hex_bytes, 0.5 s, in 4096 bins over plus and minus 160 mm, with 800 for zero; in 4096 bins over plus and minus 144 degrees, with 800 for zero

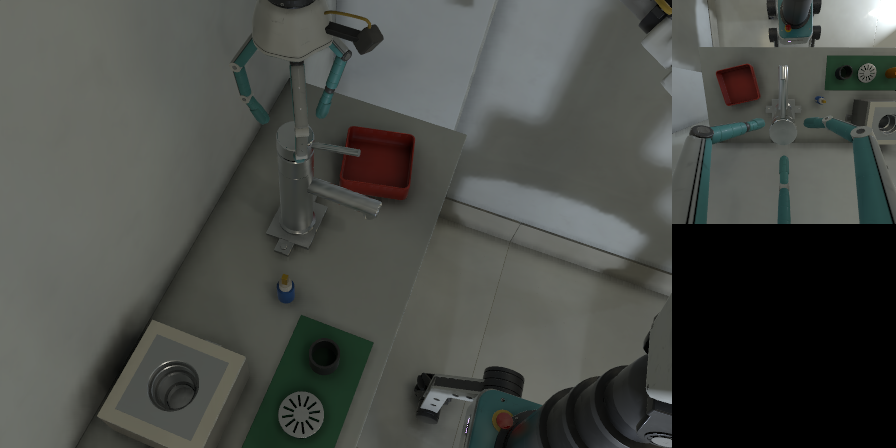R -26 607 492, 0 100 0, -78 0 -63, 68, tips 0 -40 200, 35 21 200, -35 21 200. Base. Camera 840, 3 86 50, 100 -4 0

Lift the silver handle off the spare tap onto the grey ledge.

7FC7F28A98038047FF9B48007F580E81D80D80D7CF81380E800800800
